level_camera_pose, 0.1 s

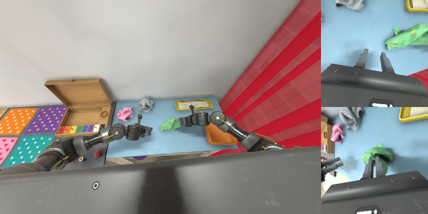R 127 720 346, -56 77 32, 82 43 38, 8. L -88 733 292, 28 85 45, 94 -15 -30, 36. Base. Head -5 57. Camera 838, 0 84 54, 100 0 0
R532680337444577532582543538008 L478683323528585545594485470036 B500500500 E500500

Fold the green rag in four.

R536684337444577532582545536007 L479685323525588540596483478036 E501500
